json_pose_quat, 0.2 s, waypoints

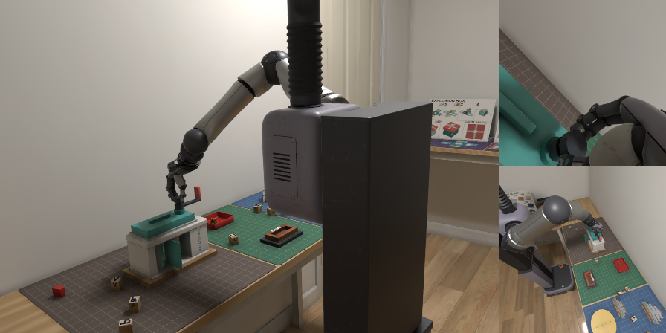R 534 -11 192, 0 0 -100, 100 -3 0, 22, tips 12 21 104, 20 57 105, 5 56 105, -8 34 51. Base. Camera -436 639 552, 69 -68 -23, -71 -70 -5
{"arm": {"position": [0.534, -0.011, 0.192], "rotation": [0.001, 0.716, 0.698, -0.002], "gripper": 0.022, "thumb": [0.012, 0.021, 0.104], "index": [0.020, 0.057, 0.105], "middle": [0.005, 0.056, 0.105], "ring": [-0.008, 0.034, 0.051]}, "base": [0.000, 0.000, 0.000]}

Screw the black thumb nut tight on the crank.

{"arm": {"rotation": [0.002, 0.887, 0.462, 0.000], "gripper": 0.008, "thumb": [0.015, 0.041, 0.098], "index": [0.019, 0.048, 0.102], "middle": [0.005, 0.047, 0.101], "ring": [-0.008, 0.034, 0.050]}}
